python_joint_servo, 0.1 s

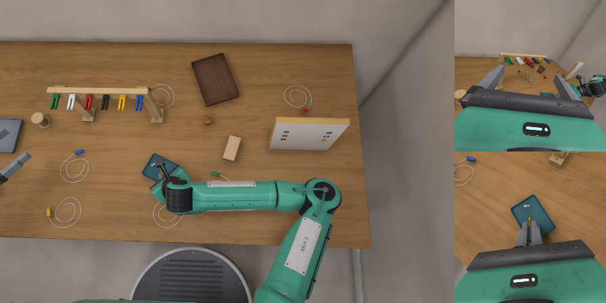R joints 66 29 -83 126 -140 75 54, 493 29 865, 46 41 -79, 67 -74 0, 6. L joints -3 49 31 127 -84 53 -11, 512 375 1087, 77 -63 -11, -60 -77 21, 110. Torso joints 567. Base. Camera 262 -207 1855, 30 4 -95, 3 -100 -3
right.servo_j([1.157, 0.504, -1.444, 2.190, -2.442, 1.301, 0.942])
right.gripper.move(0.006)
left.servo_j([-0.057, 0.854, 0.543, 2.224, -1.467, 0.930, -0.187])
left.gripper.move(0.110)
torso.move(0.567)
base.move(0.000, 0.000, 0.000)

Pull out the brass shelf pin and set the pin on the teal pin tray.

right.servo_j([1.153, 0.502, -1.446, 2.184, -2.446, 1.296, 0.940])
right.gripper.move(0.000)
